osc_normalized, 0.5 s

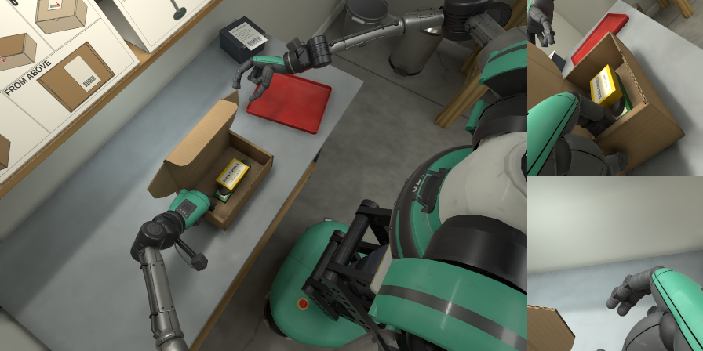R 565 -157 140, 18 74 -65, 97 -23 0, 46, tips 15 16 124, 24 77 126, 6 77 125, -10 40 66, -21 39 60. L 470 171 45, 10 -18 -98, -1 98 -18, 3, tips 15 -41 123, 25 -59 124, 5 -60 124, -10 -43 56, -22 -42 51. Base. Camera 227 320 814, 20 -38 -90, -83 -55 5

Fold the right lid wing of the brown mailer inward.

[0.168, -0.027, -0.006, 0.200, -0.039, -0.122, 0.05, 0.000, 0.000, 0.000, 0.000, 0.000, 0.000, 0.000, 0.000, 0.000, 0.000, 0.000, 0.000, 0.000, 0.000, 0.000, 0.000, 0.000, 0.000, 0.000, 0.000, 0.000, 1.00, 0.000, 0.000, 0.000, 0.000, 0.000, 0.000, 0.000, 0.000, 0.000, 0.000, 0.000, 0.000, 0.000, 0.000, 0.000, 0.000, 0.000, 0.000]
